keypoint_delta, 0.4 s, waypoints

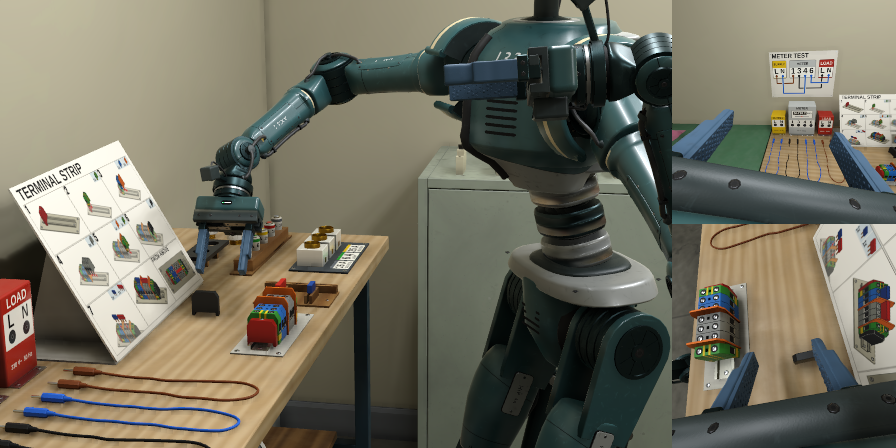R -200 517 1799, -11 77 -64, -99 0 17, 62. L 128 145 1195, -99 7 13, 14 26 96, 110. Base. Camera 602, 0 24 97, 100 2 0

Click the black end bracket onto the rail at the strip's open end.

R469508512500500500500500500 L500500500 B500500500
